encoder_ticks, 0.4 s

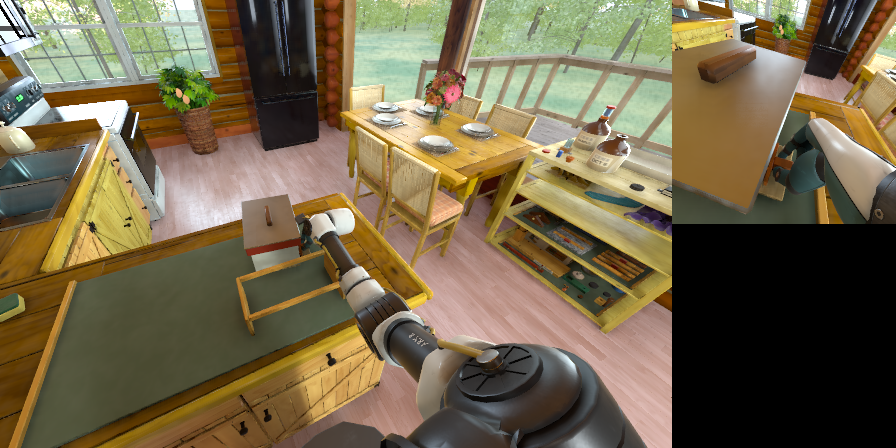R joints 34 17 64 26 -55 18, 641 -343 879, 17 37 -91, 93 -36 2, 3, tips 14 34 124, 16 58 125, 7 45 63, -10 43 56, -22 41 51. Torso joints 406. Base. Head -36 40. Camera 65 -56 1518, 61 -45 -65, -59 -81 0
2433,2243,2772,2346,1423,2257,3,14,34,124,16,58,125,7,45,63,-10,43,56,-22,41,51,406,0,0,2048,1636,2504

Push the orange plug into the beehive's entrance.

2439,2233,2756,2364,1435,2251,0,17,48,120,19,43,119,7,45,63,-10,42,56,-21,41,51,406,0,0,2048,1638,2504
